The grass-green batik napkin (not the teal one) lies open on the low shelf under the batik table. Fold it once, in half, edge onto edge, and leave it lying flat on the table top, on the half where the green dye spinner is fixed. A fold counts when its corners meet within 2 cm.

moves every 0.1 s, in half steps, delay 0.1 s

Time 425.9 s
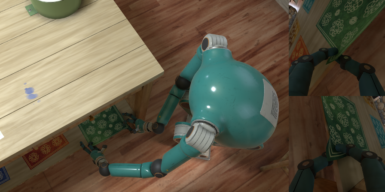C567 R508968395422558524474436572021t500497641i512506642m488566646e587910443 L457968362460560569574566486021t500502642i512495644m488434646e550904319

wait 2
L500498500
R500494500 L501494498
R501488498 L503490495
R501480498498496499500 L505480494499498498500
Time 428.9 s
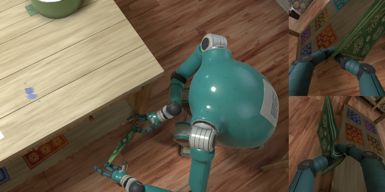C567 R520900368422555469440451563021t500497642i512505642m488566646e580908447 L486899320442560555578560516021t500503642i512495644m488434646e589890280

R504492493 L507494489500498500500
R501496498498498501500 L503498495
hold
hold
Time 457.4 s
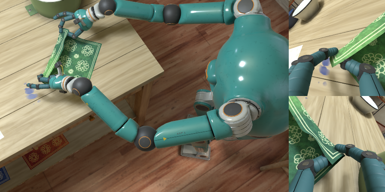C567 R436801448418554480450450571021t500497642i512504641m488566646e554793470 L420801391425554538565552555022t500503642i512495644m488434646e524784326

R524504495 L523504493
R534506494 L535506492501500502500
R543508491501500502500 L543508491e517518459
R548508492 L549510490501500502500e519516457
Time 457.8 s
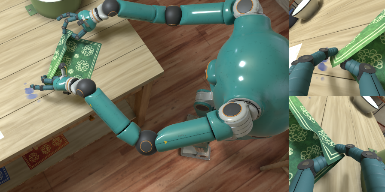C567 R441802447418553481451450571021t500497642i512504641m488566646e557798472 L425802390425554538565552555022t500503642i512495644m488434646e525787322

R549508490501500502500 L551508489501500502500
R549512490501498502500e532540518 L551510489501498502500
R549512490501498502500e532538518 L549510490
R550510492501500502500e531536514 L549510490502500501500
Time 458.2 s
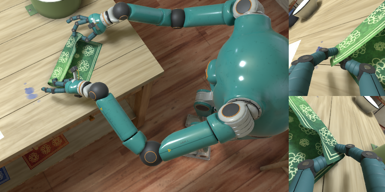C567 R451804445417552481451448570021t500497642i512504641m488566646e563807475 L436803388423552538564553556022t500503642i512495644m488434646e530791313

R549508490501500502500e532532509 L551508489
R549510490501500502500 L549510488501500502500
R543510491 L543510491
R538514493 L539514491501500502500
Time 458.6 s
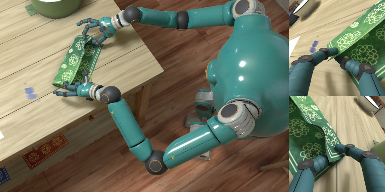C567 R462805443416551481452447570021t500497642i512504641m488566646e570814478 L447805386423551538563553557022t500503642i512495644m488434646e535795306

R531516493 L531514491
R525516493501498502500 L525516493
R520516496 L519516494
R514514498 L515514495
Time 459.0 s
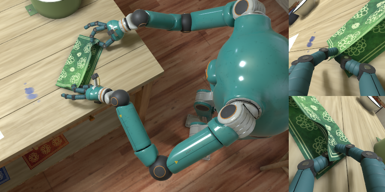C567 R469808442416550481452447570021t500497642i512504641m488566646e576819478 L454808384422550538562554557022t500503642i512495644m488434646e539799302

R510510497 L512510497500498500500
R506506498 L508506498
hold
hold
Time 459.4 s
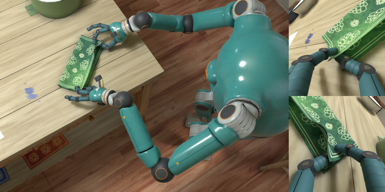C567 R471811441415550480452446570021t500497642i512504641m488566646e578821478 L456811383422550537562554557022t500503642i512495644m488434646e541801301

hold
hold
R500500500
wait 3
R502500501 L499500498500502500500
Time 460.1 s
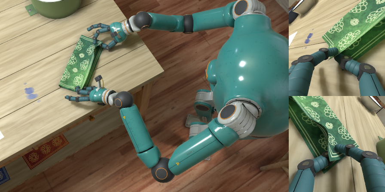C567 R472811442416550480452447570021t500497642i512504641m488566646e578821478 L456811383422550538562554557022t500503642i512495644m488434646e541801301

R503500503
R504500505501502498500 L499500496
hold
R500500500500500500500
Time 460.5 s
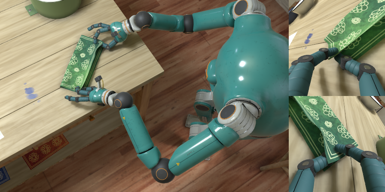C567 R472811442416551481452447570021t500497642i512504641m488566646e579821479 L456811383422550538562554557022t500503642i512495644m488434646e541800300

hold
hold
hold
hold
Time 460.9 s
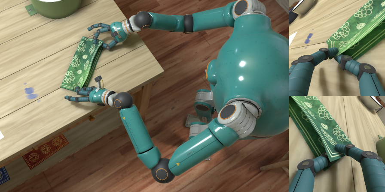C567 R472811442416551481452447570021t500497642i512504641m488566646e579821479 L456811383422550538562554557022t500503642i512495644m488434646e541800300

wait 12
R501494502 L500496500e494488495
R501486502 L498488501499502498500e493484496
R502474499500502500500 L498476499e493484498
R502466499 L498466499e491482498
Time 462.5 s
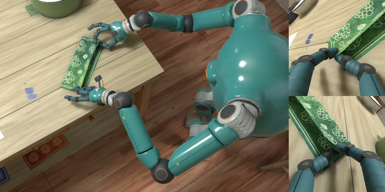C567 R472810442416550481452447570021t500497642i512504641m488566646e578821479 L456810383423550539563554556022t500503642i512495644m488434646e540799299

R500458500501502502500 L496458499500502500500e487478498
R497452503 L494452502e485474500
R490452503500502500500 L487452504500502500500
R483452505 L479454506
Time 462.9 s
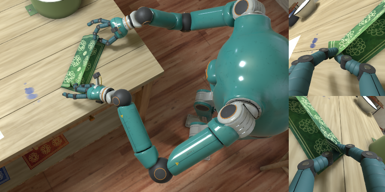C567 R472801442415550482454446570021t500497642i512504641m488566646e574817479 L455801383423551539564553556022t500503642i512495644m488434646e538794299

R473462508500502500500 L467462508500502500500
R464464513 L460462512
R458470512500502500500 L454470514500502500500
R454476514 L450478515
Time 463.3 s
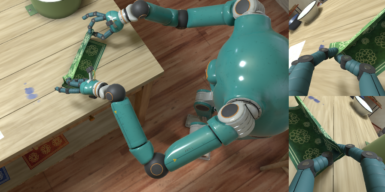C567 R466792444415550483455446571021t500497642i512504641m488566646e568810478 L449792385424550541564553555022t500503642i512495644m488434646e533789303

R452486514 L448488515
R451496517 L450498515
R452506514 L452508514
R456514513 L455514511500500500500
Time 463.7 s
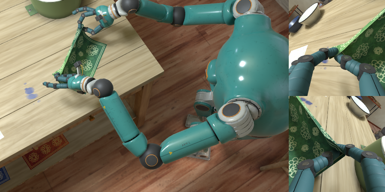C567 R456789447415550484455446571021t500497642i512504641m488566646e562803477 L438789388424551541565553554022t500503642i512495644m488434646e528786311

R460522512 L460522512
R464526513 L464526511
R470528511 L469528509
R475524507 L475524507e494498516
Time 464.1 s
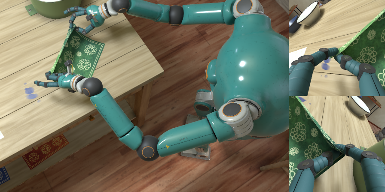C567 R447793449415550484455446571021t500497642i512504641m488566646e559800475 L429793390424551541565553554022t500503642i512495644m488434646e526785318

R483518505 L482518503
R490512503 L488510501
R496504501
R498500501500502500500
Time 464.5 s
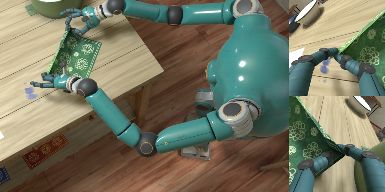C567 R443797450415550484455446571021t500497642i512504641m488566646e558800474 L425798392424551541565553554022t500503642i512495644m488434646e525785321

R500500500
hold
hold
hold
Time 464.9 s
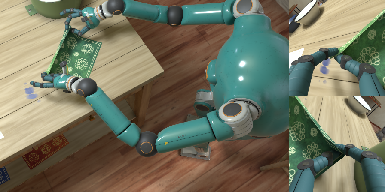C567 R443798450415550485455446572021t500497642i512504641m488566646e558800474 L425798392424550541565553554022t500503642i512495644m488434646e525785321

hold
R502498499 L500498500
R501494498 L502494501
R503490495 L505488503
R505486494 L507486502
R503488495 L507490502501502502500
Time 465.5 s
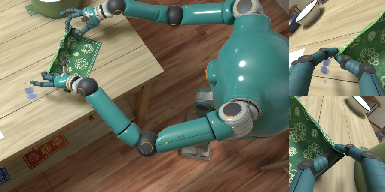C567 R443796450415550485455446571021t500497642i512504641m488566646e558799473 L425796392424550541565553554022t500503642i512495644m488434646e525785321

R501492498498498501500 L504492501
L501496502500500500500
R500500500500500500500 L501498502
R499500498
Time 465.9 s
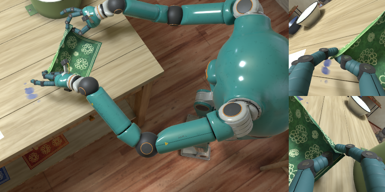C567 R444795449415550484455447572021t500497642i512504641m488566646e558799474 L426794392424550542565554554022t500503642i512495644m488434646e525785321

hold
hold
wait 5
R508492498 L506492500
R515484495 L514484498
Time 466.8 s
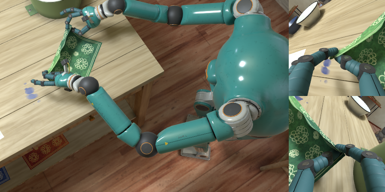C567 R444795449415550484455446572021t500497642i512504641m488566646e558799473 L426795392424550542565554554022t500503642i512495644m488434646e525785321

R523474493 L524474497
R526470490e503498512 L530470497
R524474491 L527474498
R519482494499500498500 L518480499
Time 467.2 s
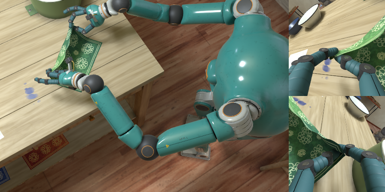C567 R449789447415550484455446572021t500497642i512504641m488566646e558799475 L432789392424550542565554554022t500503642i512495644m488434646e525784318

R510492497 L508490500
hold
hold
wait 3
R500500500504500507500 L500500500502500508500
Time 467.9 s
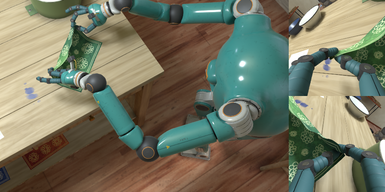C567 R450787447415550484455447572021t500497642i512504641m488566646e559799475 L433787392424550542565554554022t500503642i512495644m488434646e526783316

R500502500507500517500 L500502500505500515500
R500504500508500527500 L500504500509500524500
R499502498510500533500 L501504502512500532500
R499504498512500534500 L502506499513500536500
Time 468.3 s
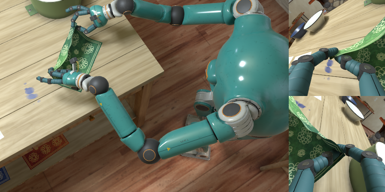C567 R450787447410541486461439569021t500497642i512504641m488566646e562803476 L433787392419540543559558556022t500503642i512495644m488434646e528788315

R500504500512500534500 L502504499513500536500
R500504500508500529500 L500502500510500528500e523546501
R500502500507500523500 L500502500506500521500
L500500500503500512500
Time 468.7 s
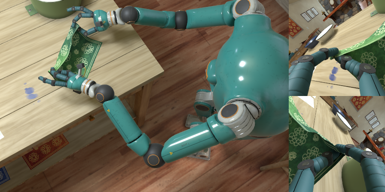C567 R450788447403520488477427564021t500497642i512503641m488566646e568812476 L433788392412516545544566561022t500504643i512496643m488434646e534799314

R500502500501500504500
hold
hold
hold
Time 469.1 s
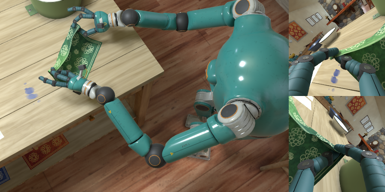C567 R450787447402514488481425563020t500497642i512503640m488566646e569814475 L433787392412511546540568562022t500504643i512496643m488434646e535802314

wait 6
R498502501499502496500 L496502501499500496500
R497506503498502492500 L493506504498502492500
R493510506494504485500 L485510506494504485500
R490516509491506478500 L480514510491504478500
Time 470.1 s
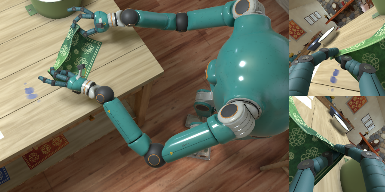C567 R450788447402517489480426564020t500497642i512502640m488566646e569813475 L432788393412514546543567561022t500504643i512496643m488434646e534800314

R484524511490506474500 L474516512490504474500
R481528514490506472500 L470524513490506472500
R479530513490506472500 L468526512490506474500
R478532511491504476500 L469528509491504476500
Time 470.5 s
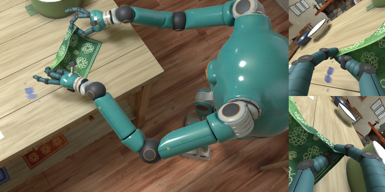C567 R447793449406534491470435570020t500497642i512502640m488566646e564808473 L427792395418532547556562555022t500503643i512495644m488434646e528789317

R481532508492502479500 L478528509492502479500
R488528508493500483500 L487526506493500483500
R501522502497498488500 L504526499495498489500e497492505
R512518499498496494500 L519522492498496494500e502504487
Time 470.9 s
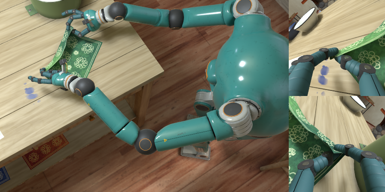C567 R443800451413548490462445574020t500497642i512502640m488566646e560803472 L422799397425547547566555551022t500503642i512495644m488434646e524783323

R523516493499496498500 L532518488499496496500
R531514491499496498500e519522515 L540518486499496498500
R535510490500496500500 L542514486500494500500
R535508492500496500500 L544514485
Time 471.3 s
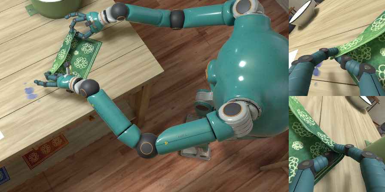C567 R447804450414550488458447573020t500497642i512502640m488566646e562806474 L428803394425550544567554552022t500503642i512495644m488434646e526785318

R536508489500494500500 L545508484500496500500
R536506487 L544508485500496500500
R534506488500496500500 L540508488
R528504490 L535506490500498500500
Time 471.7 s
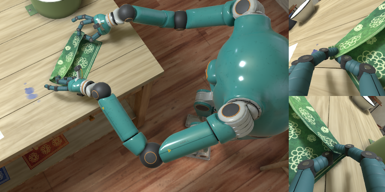C567 R455805448415550485456446572020t500497642i512502640m488566646e567811476 L438805391424550541565554554022t500503642i512495644m488434646e530790311

R521504494 L525504493
R513502496500498500500 L515502494500498500500e505498488
hold
R500500500
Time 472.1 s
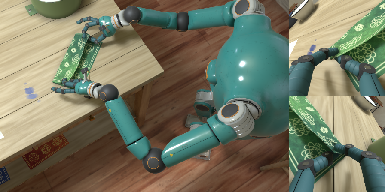C567 R460806446415550484455446571020t500497642i512502640m488566646e570814477 L444806390423550540564554555022t500503642i512495644m488434646e532791307

L501502502
hold
hold
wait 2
R504502499 L504504499
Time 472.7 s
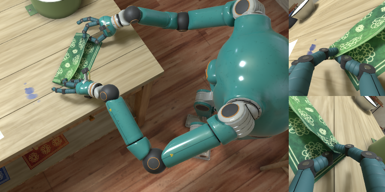C567 R460806446415550483454446571020t500497642i512502640m488566646e570814477 L444806390423550540564554555022t500503642i512495644m488434646e532791307

R508506498 L508506498
R513512496 L513510494
R515514495 L517512493
R517516495500498500500 L519514494
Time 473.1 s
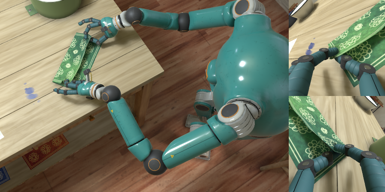C567 R462808446415550483454446571020t500497642i512502640m488566646e572816477 L446808389423550540564554555022t500503642i512495644m488434646e533792306

R517514495 L517514495
R513512496 L513512496500498500500
R510508497 L509508495
hold
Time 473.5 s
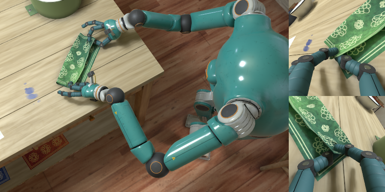C567 R465810445415550482454446571020t500497642i512502640m488566646e575818477 L449811388423550539563554556022t500503642i512495644m488434646e535794304

R502502499
L500500500
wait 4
R500500500500498500500 L504500501
R502500501 L508500500500498500500
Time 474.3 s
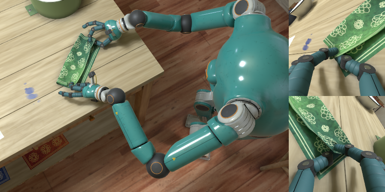C567 R466811445415550482454446571020t500497642i512502640m488566646e576819477 L450811388423550539563554556022t500503642i512495644m488434646e536795304

R505500503502496499500 L514500498500494500500
R507500504502494499500 L518500499500494500500
R507500502500494500500 L516500499500496500500
R505500503500496500500 L512500499499496498500
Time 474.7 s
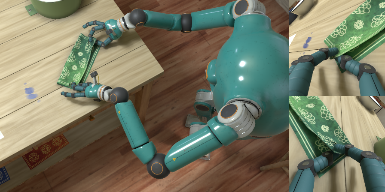C567 R467811445416550480452446569020t500497642i512502640m488566646e576819478 L452811388422550537561554558022t500503642i512495644m488434646e536796303

hold
hold
hold
hold
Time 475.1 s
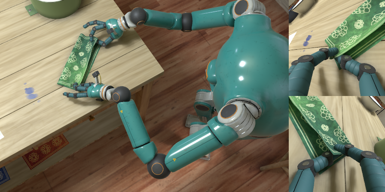C567 R467811445416550479450446568020t500497642i512502640m488566646e577819479 L454811387421551536561553559022t500503642i512495644m488434646e537797303

hold
Ri500505505
Ri500517506
hold
Ri500514503
Ri500514501
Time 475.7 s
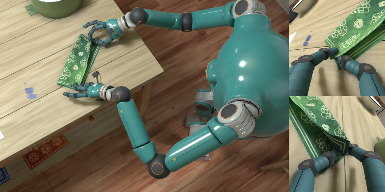C567 R467811445416550479450446568023t500500640i512514645m488566646e577819479 L454811387421551536561553559022t500503642i512495644m488434646e537797303

Ri500512501
hold
hold
hold
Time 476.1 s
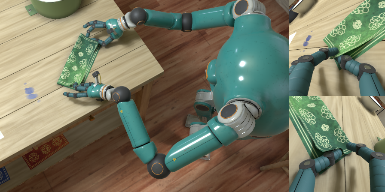C567 R467811445416550479450446568029t500501640i512528647m488566646e576819479 L454811387421551536561553559022t500503642i512495644m488434646e537797303

hold
R502500501 L502500499
R506500505
R511500509 L502500499
R514498513 L504500499
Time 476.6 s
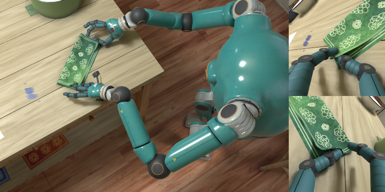C567 R468811446416550479450446568029t500501640i512529647m488566646e577819480 L454811387421551536561553559022t500503642i512495644m488434646e537797303

R517498516 L506500498
R520496517 L506500498
R524492518 L504500499
R526482517 L504500499
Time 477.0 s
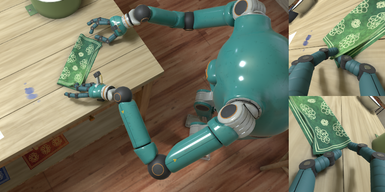C567 R472810449416550479450446568029t500501640i512529647m488566646e580820482 L455811387421550536561553559022t500503642i512495644m488434646e537797303

R527468515
R527456515
R529446512
R531442512
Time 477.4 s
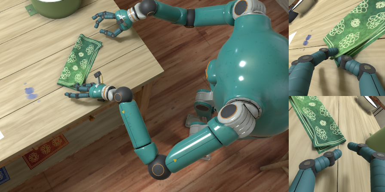C567 R478802453416550479450446568029t500501640i512529647m488566646e581820486 L456811387421550536561553559022t500503642i512495644m488434646e537797302

R528446510
R524454510e490480522
R517466508
R510480505
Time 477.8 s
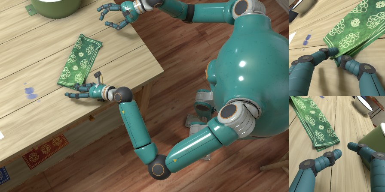C567 R484792455416550479451446568029t500501640i512529647m488566646e579816490 L456811387421551536561553559022t500503642i512495644m488434646e537797302

R504490501
Le499494496
hold
R498500501
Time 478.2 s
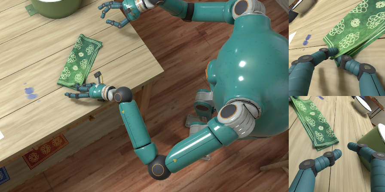C567 R485790455416550479450446568029t500501640i512529647m488566646e578814491 L456811387421551536561554559022t500503642i512495644m488434646e537797302

hold
hold
Ri500518500m500507499
Ri500520501m500509498
Ri500520500m500509498
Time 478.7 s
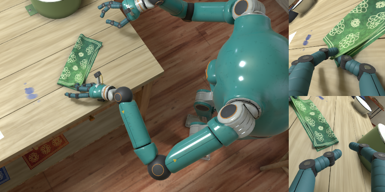C567 R484790455416550479450446568035t500501640i512537647m488569646e578814491 L456811387421551536561553559022t500503642i512495644m488434646e537796302

Ri500517499m500508498
Ri500514499m500507498
Ri500511499m500507498
Ri500509499m500507497
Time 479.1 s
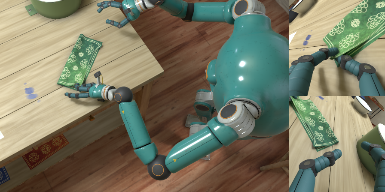C567 R484790455416550479450446568050t500501640i512558647m488579644e578814491 L456811387421551536561553559022t500503642i512495644m488434646e537796302

Ri500507500m500506497
Ri500506500m500504498
hold
hold
R499504496499498496500
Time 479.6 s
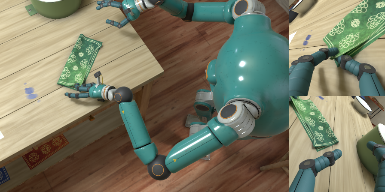C567 R484790455416550479450446568058t500501640i512567647m488586640e578814491 L456811387421551536561553559022t500503642i512495644m488434646e537796302

R497510488497498490500
R490518480495500483500
R486528473493502477500
R482534466492500471500
